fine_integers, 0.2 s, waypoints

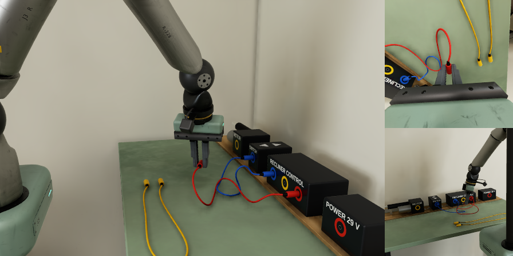R 500 97 878, 11 24 -96, -91 42 1, 13. Camera 296 -704 1160, 22 95 -23, 98 -22 0
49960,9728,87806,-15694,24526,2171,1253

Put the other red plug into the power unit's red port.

51434,5201,87805,-13666,25545,1811,0
